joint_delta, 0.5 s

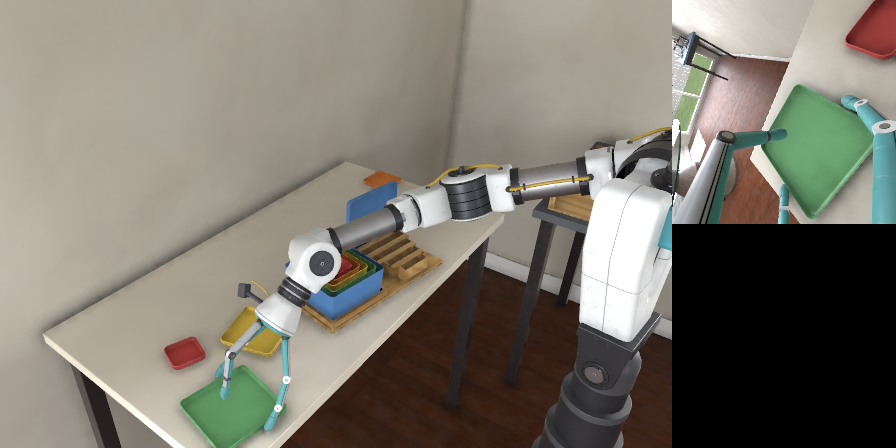R joints 71 -18 -92 49 -86 36 -31, 468 507 48, 3 74 -67, -3 -67 -74, 114, tips 0 -2 198, 82 47 199, -81 47 200. Torso joints 351. Base. Camera -164 867 844, 60 -60 -53, -71 -71 1

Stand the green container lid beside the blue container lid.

R499500500499500500499479t500500500i490494501m508495500 B500500500
